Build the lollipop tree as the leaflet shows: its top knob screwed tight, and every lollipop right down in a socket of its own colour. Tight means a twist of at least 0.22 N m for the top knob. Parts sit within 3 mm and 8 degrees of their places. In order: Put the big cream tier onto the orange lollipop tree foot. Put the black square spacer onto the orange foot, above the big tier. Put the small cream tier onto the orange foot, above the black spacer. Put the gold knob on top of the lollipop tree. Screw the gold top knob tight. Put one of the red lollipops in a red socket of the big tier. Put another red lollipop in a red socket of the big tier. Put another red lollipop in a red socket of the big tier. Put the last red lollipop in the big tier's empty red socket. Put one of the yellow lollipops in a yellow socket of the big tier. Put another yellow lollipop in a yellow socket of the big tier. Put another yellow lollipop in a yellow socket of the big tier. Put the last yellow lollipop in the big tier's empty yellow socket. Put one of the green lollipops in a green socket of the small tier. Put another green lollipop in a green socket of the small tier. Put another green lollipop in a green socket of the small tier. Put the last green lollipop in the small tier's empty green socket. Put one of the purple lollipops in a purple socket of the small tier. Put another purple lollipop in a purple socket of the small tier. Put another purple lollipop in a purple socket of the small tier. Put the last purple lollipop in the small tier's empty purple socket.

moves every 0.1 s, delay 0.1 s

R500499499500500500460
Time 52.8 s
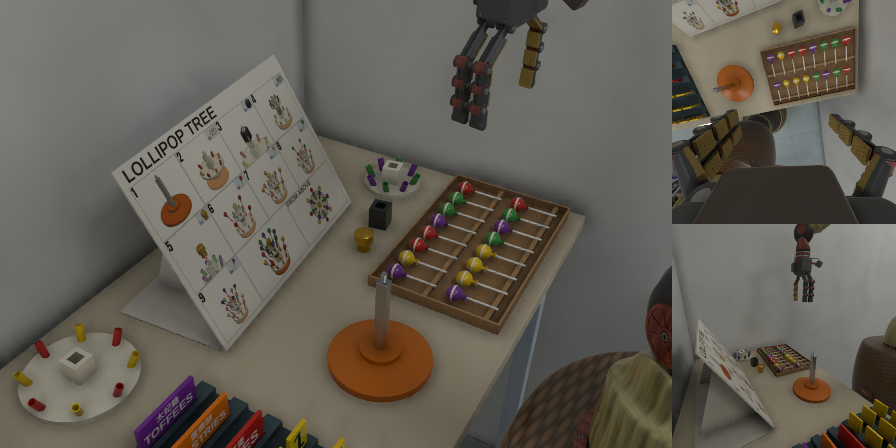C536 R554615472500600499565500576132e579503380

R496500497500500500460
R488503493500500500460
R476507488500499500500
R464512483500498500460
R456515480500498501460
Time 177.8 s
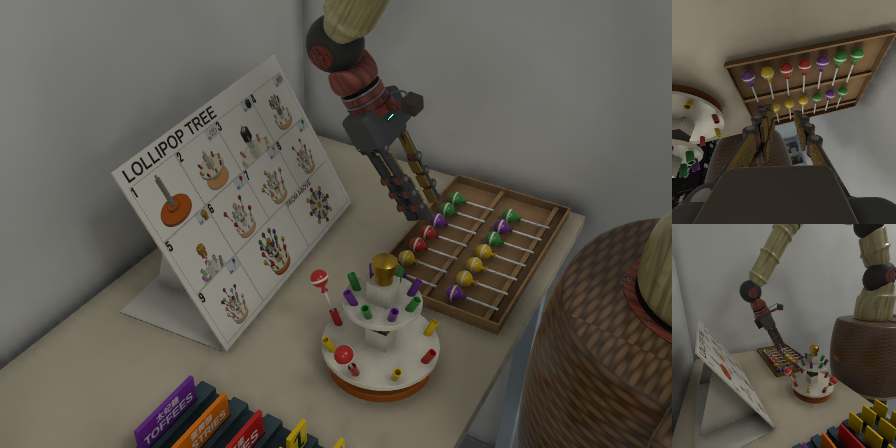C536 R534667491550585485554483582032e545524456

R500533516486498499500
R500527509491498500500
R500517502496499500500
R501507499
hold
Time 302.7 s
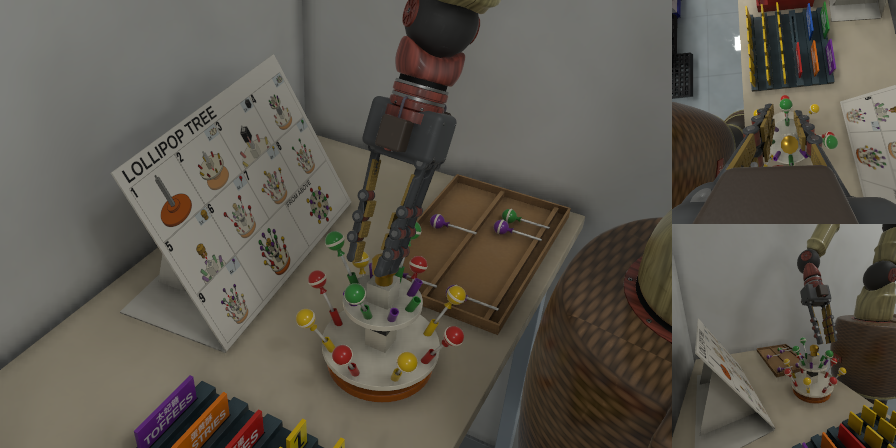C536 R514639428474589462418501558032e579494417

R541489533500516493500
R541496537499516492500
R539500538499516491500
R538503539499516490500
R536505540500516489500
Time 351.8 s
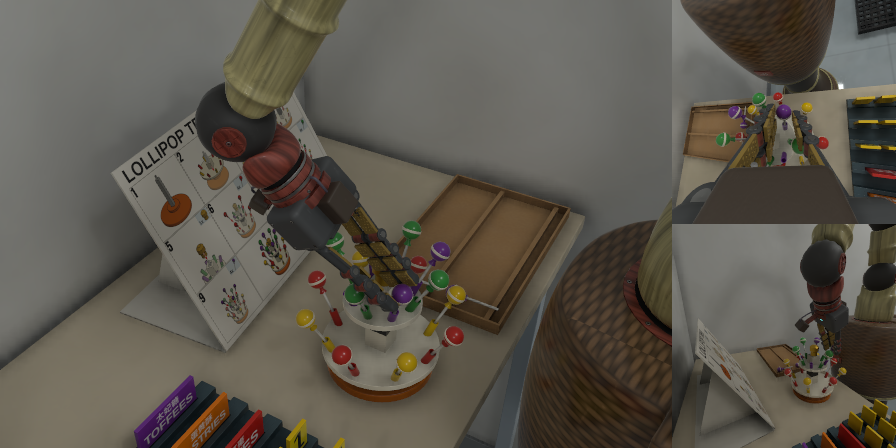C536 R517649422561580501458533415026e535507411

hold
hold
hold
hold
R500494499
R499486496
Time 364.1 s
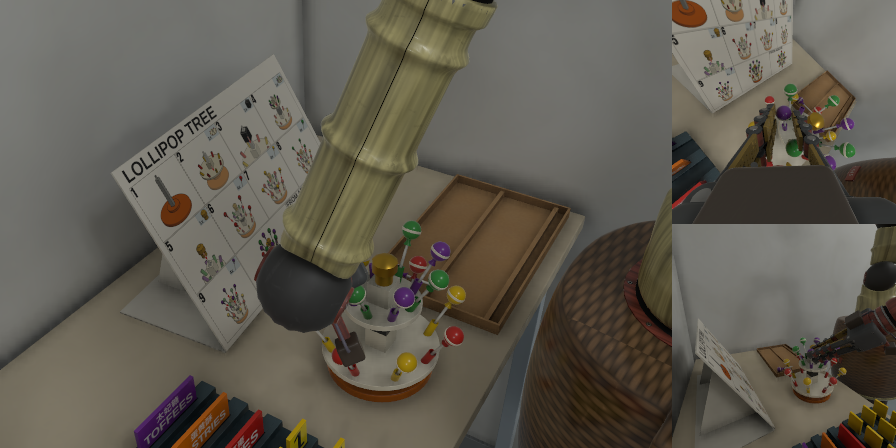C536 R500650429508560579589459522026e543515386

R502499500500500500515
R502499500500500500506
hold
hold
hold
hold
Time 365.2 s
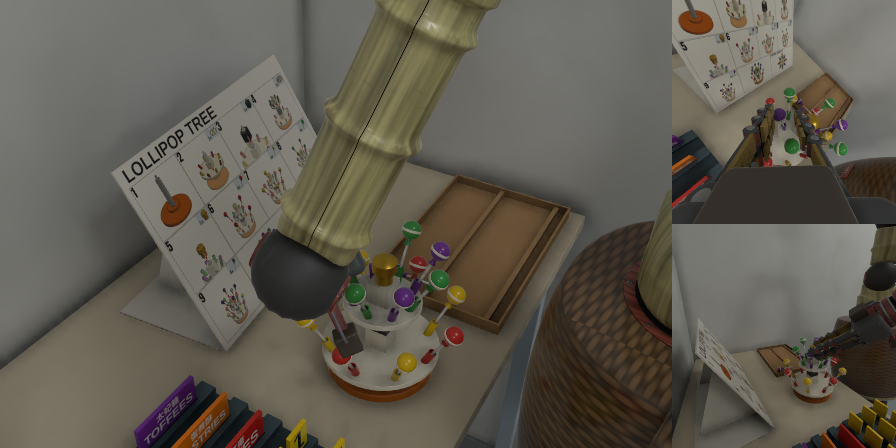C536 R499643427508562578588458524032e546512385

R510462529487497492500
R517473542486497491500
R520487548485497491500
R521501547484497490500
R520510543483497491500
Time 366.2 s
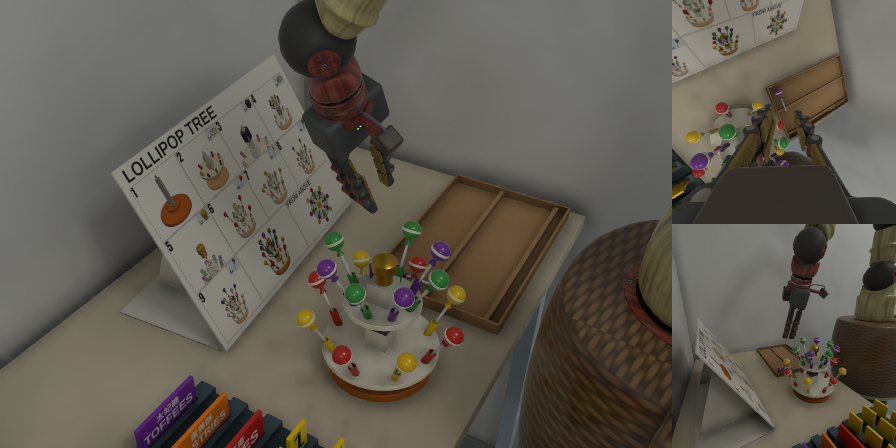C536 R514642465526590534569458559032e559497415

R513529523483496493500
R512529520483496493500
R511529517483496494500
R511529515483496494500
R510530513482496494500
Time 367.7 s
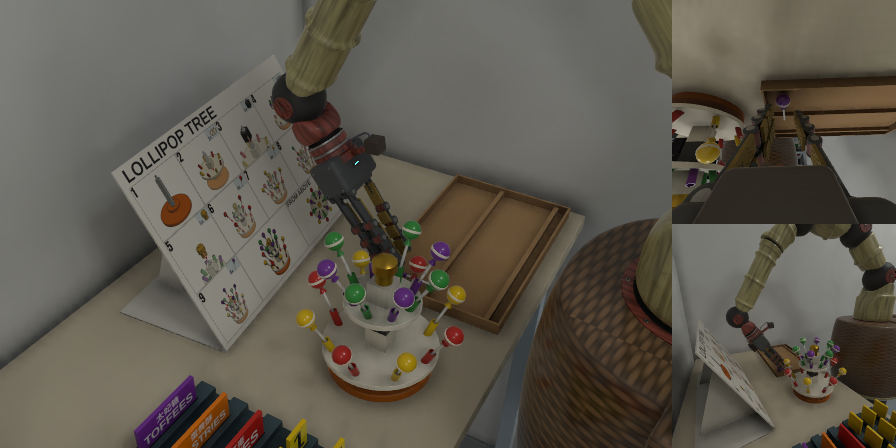C536 R523683482553579470550500587032e532541463

R501499500
hold
hold
R501500500499500499496
R501502500498500497500
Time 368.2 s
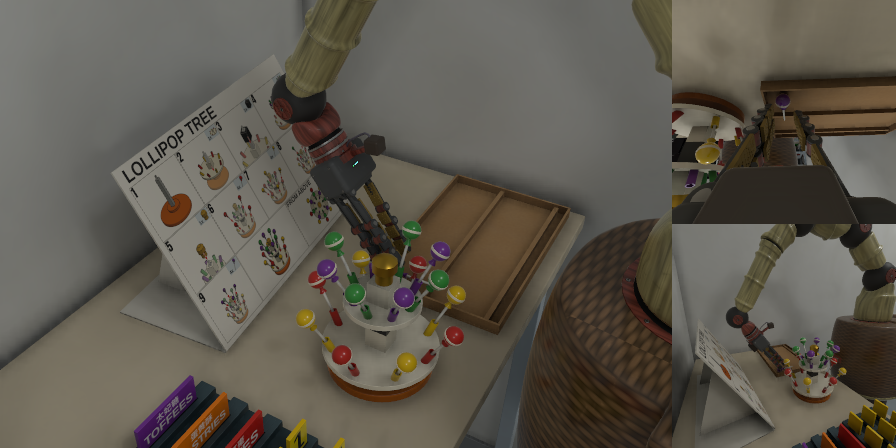C536 R523683482553579469550500587032e532542463

R501507500498499496500
R500511500498499496500
R501512500
R501509500
R502504500
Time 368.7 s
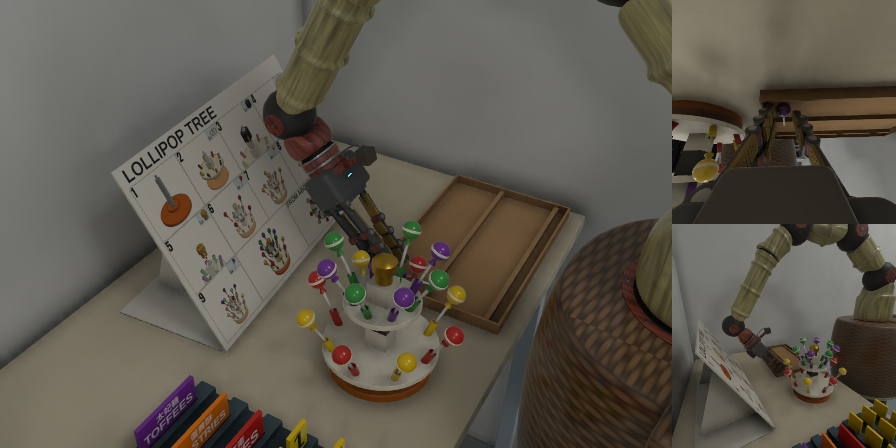C536 R523689483558574467549500587028e528549465

hold
R501499500
hold
R501499500500500500494
hold
hold
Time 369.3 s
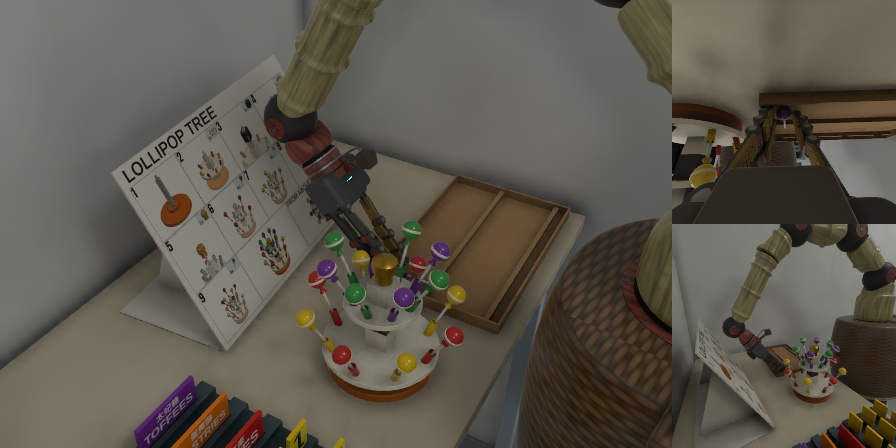C536 R523690483558575467549500587028e528551465

hold
hold
hold
R501498499500500500494
hold
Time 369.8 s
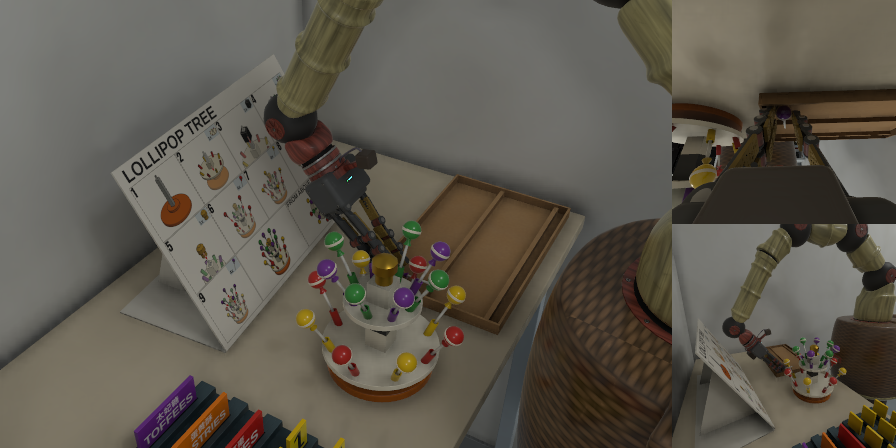C536 R523690483558575467549500587026e528551465

hold
R501499500
hold
R501497500
R501489500
R502481500500500501500
R502476500499501504500
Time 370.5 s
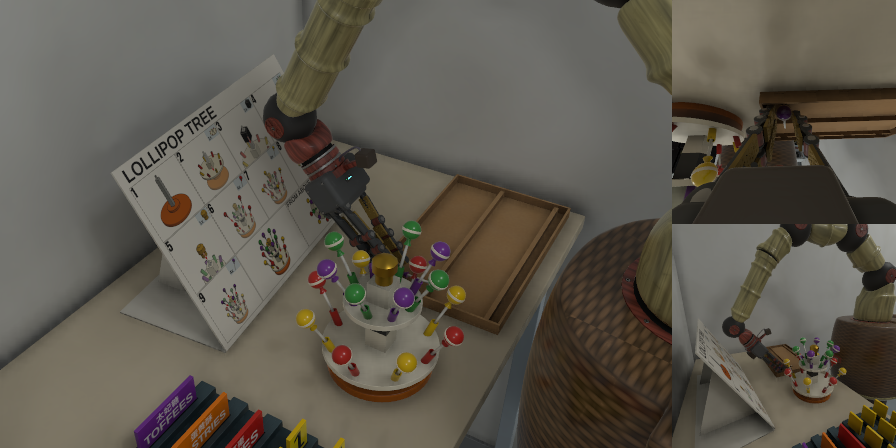C536 R523688482558575467549500587026e528549465

R503476500498503507500
R503477502498505512500
R504480503498506516500
R505480503498507518500
R504480503498508518500
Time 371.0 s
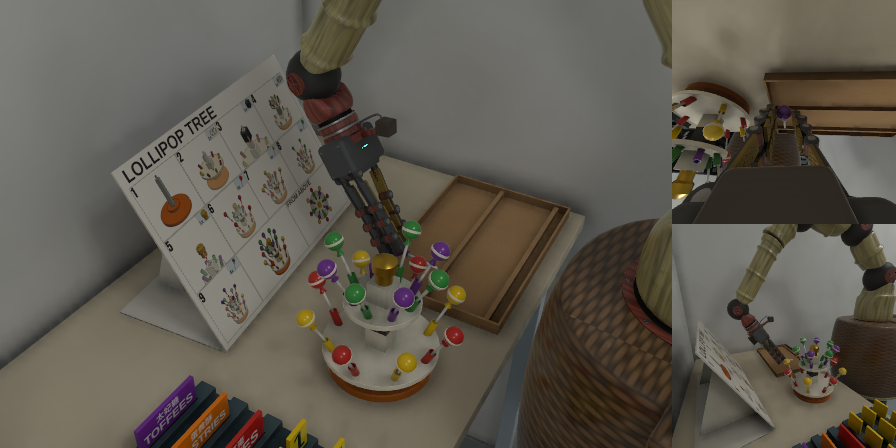C536 R524677483543582463553510584026e538534464

R504479503498508518500
R504479503499508518500
R503478502499508518500
R503477501499508518500
R503477501500508518500
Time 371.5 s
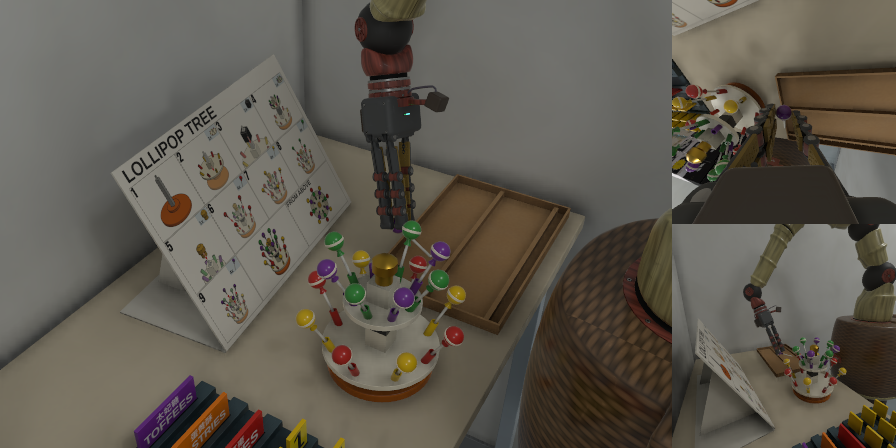C536 R525667484508590457558531575026e557519463

R502475501501508518500
R502474499501508518500
R501472498502509518500
R500470497503509517500
R499467495504509517500
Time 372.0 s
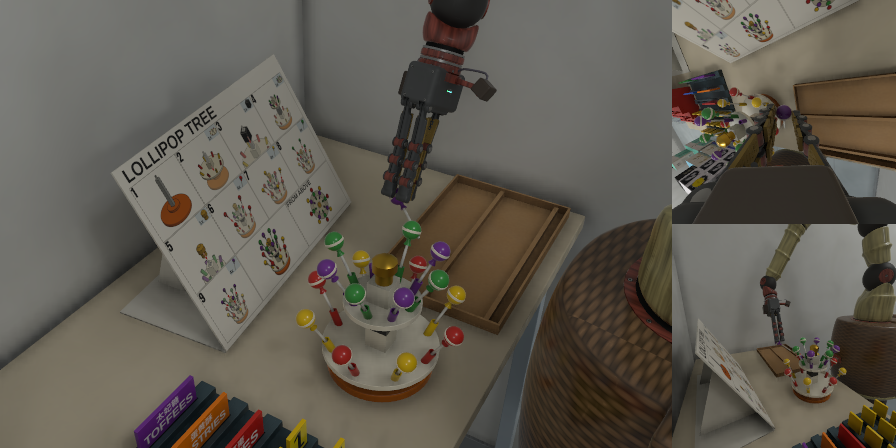C536 R526654485471587460555549567026e573508457

R497464490506508516500
R494462485508508516500
R488463475511506514500
R484467466514504512500
R481483458516500508500
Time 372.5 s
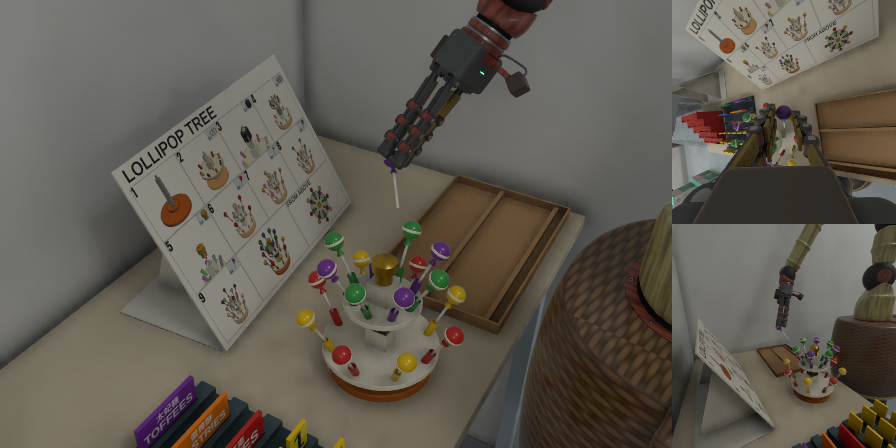C536 R523636479442578478550556567026e587496437

R481501456517497504500
R486516463517495500500
R492522473515493498500
R498522482509494498500
R502517490504497499500
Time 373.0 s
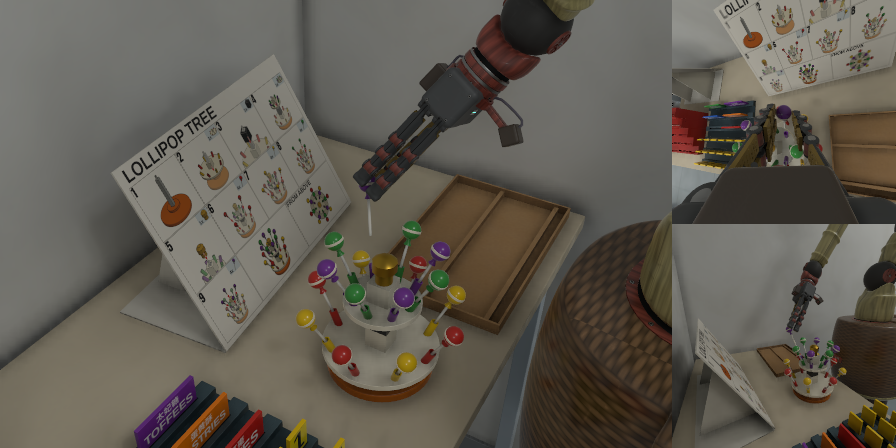C536 R515637459438578499543535583026e592496413

R503509495
R502502498
hold
hold
hold
hold
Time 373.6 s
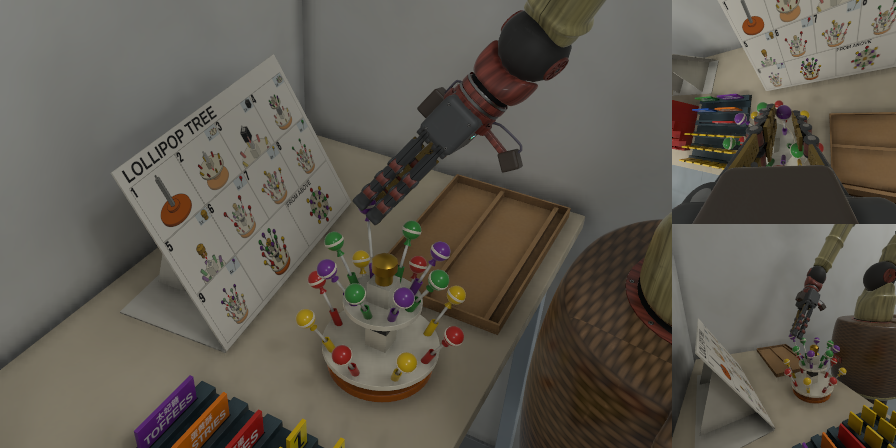C536 R515642456439579500541532585026e592500412

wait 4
R502501499
R503503497
R503505496
R502506496
R502507496
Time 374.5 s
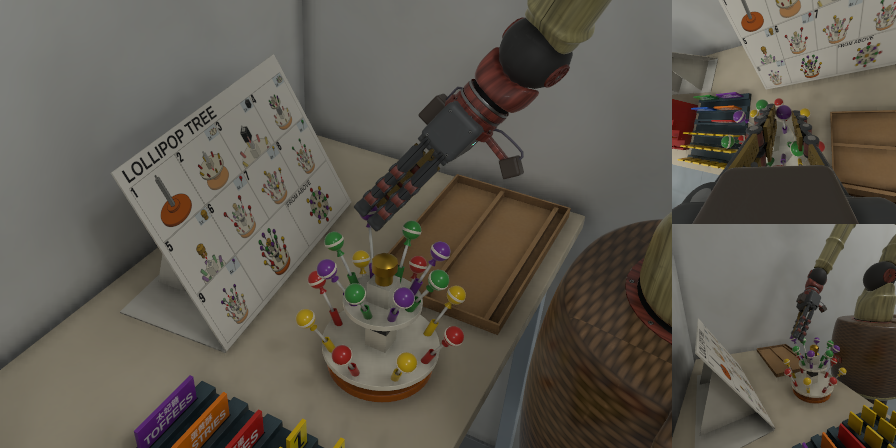C536 R516645455439579500541532585026e592501412

R503508496
R503507496
R502507496
hold
hold
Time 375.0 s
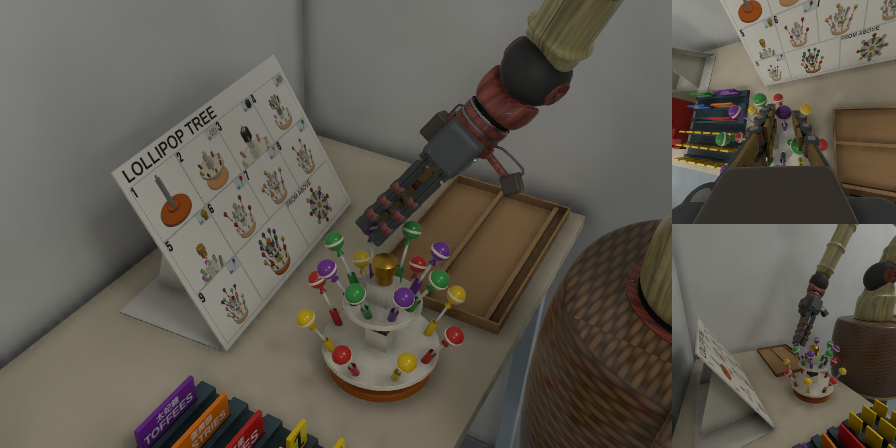C536 R516649453438579500541532585026e592504412

hold
hold
hold
R502499499
hold
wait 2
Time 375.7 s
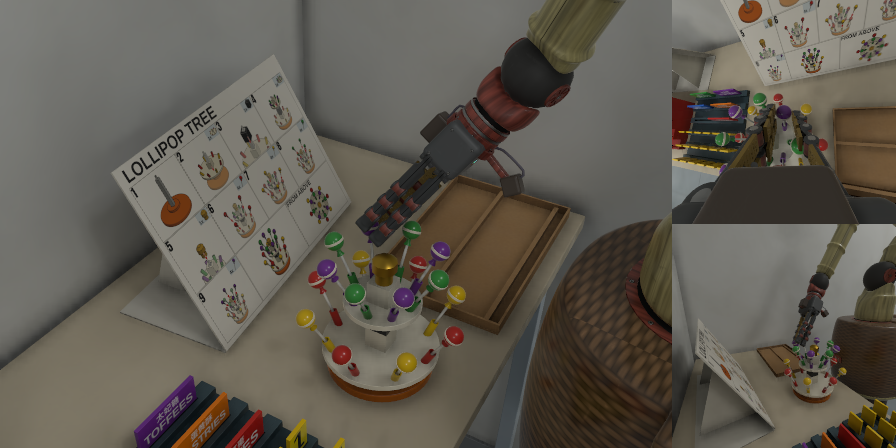C536 R516649453438579500541532585026e592504412

R502500499500500500514
R502500499500500500506
hold
R501500499499500499500
hold
hold
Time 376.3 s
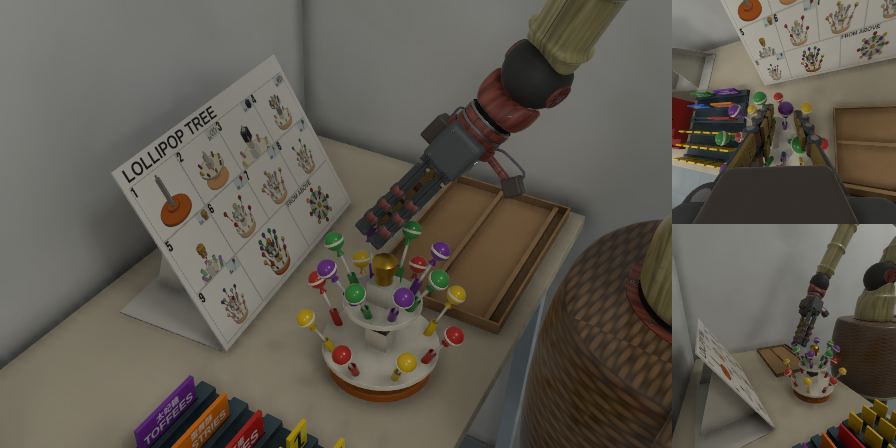C536 R516650453439579500541532585032e592504412

R502495501
R503490502
R504483504
R506474506
R509468505
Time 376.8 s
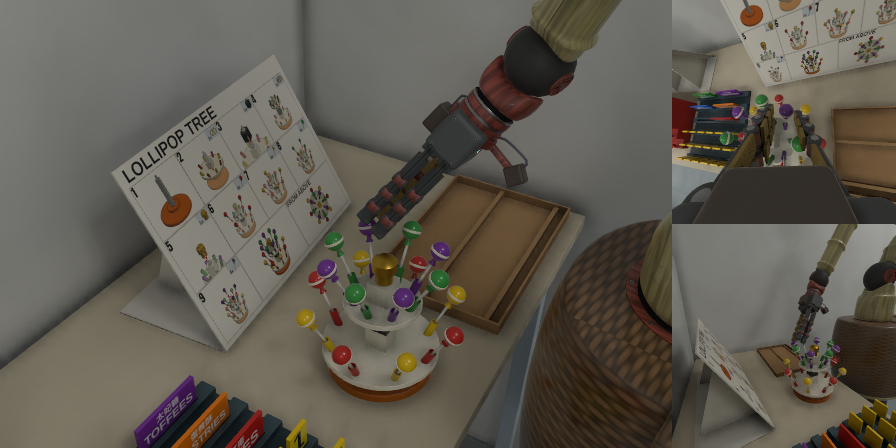C536 R517645454439579500541532585032e593502411

R511466503
R510471500
R508479500
R505489500
R502495501
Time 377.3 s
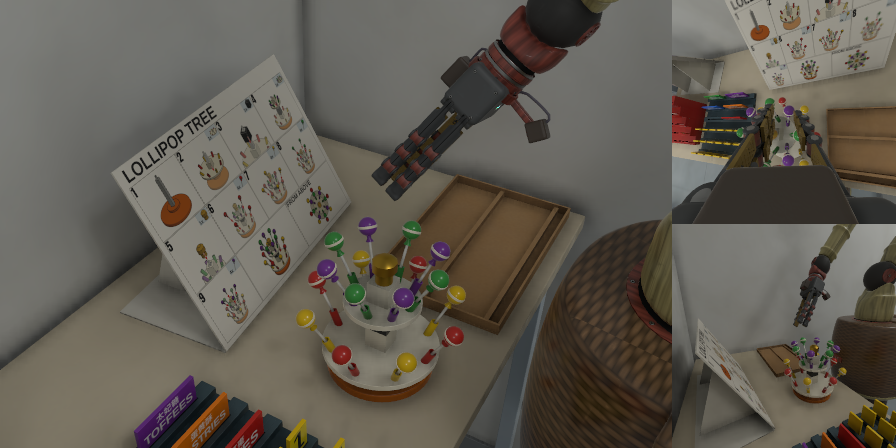C536 R522631455439579500541532585032e599493404

hold
hold
hold
R503494499500500500540
R505487499500500500540
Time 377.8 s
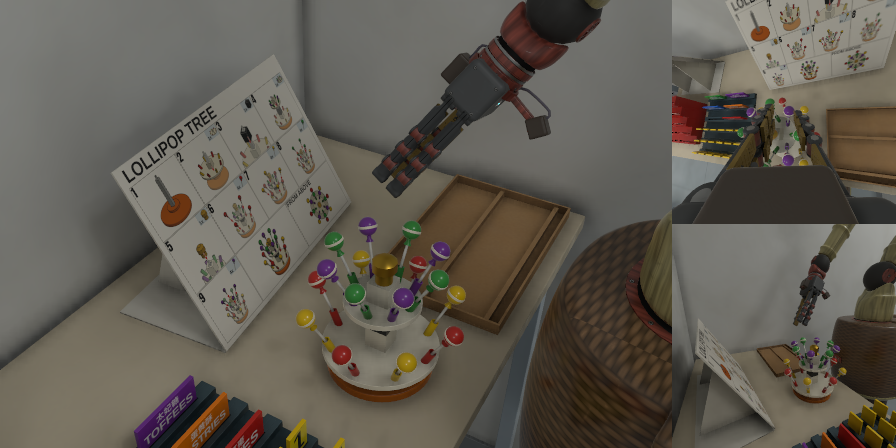C536 R522630455439579500541532585032e599492403

R508477500500500500540
R511470500500500500540
R512467500500500500540
R512468500500500500538
R509475500
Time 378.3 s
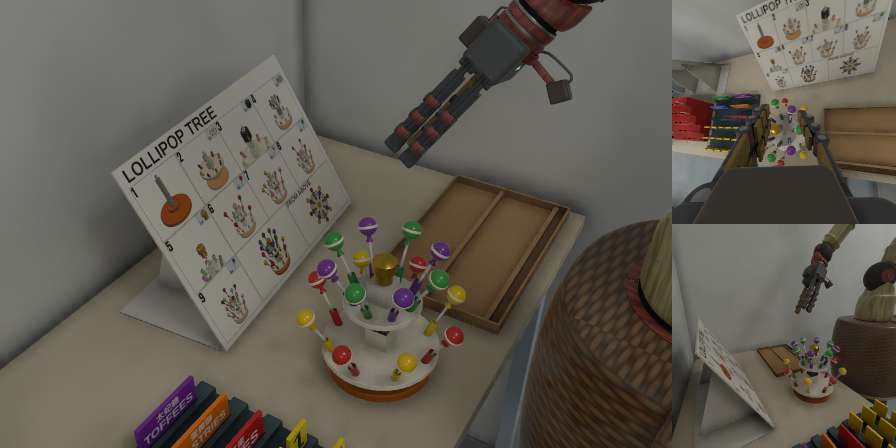C536 R526617455439579500542532585049e605487395

R506484500e503494491
R503492500e500496498
Re499498500
hold
hold
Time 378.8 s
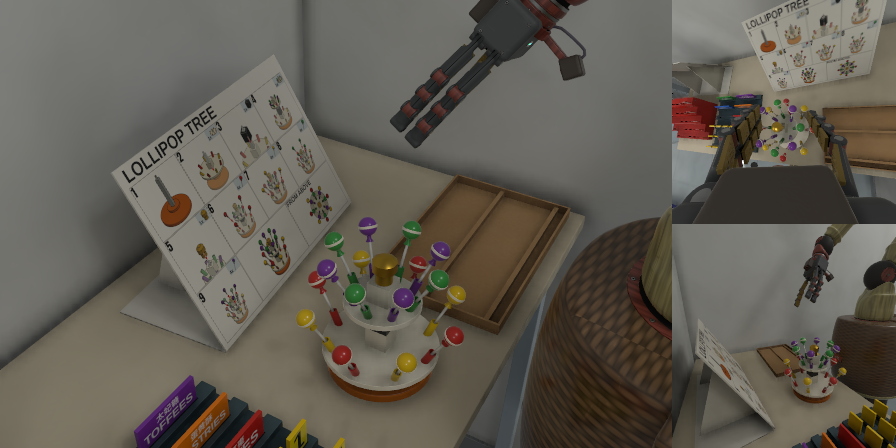C536 R528612455439579500542532585076e607485390

hold
R502498500
hold
hold
hold
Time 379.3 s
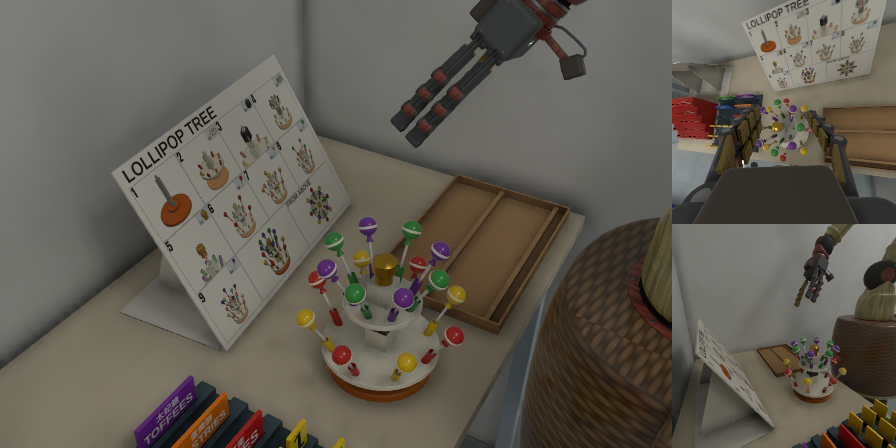C536 R528612455439579500542532585075e608485389

hold
hold
hold
hold
hold
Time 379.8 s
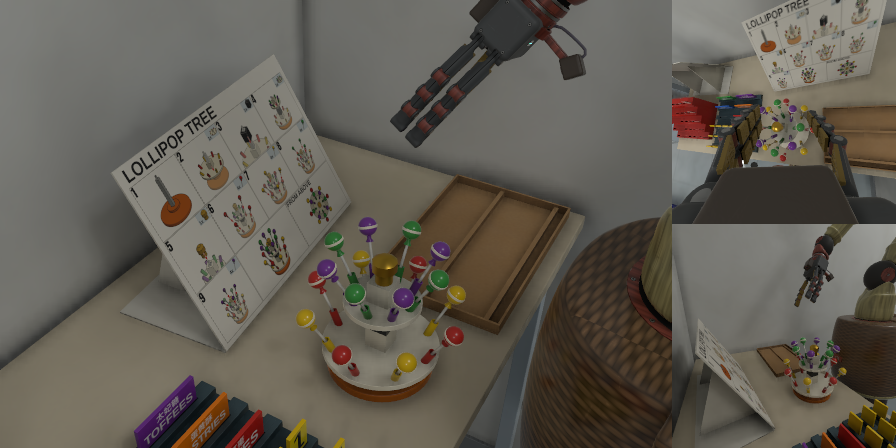C536 R528612455439579500542532585076e608485389

done
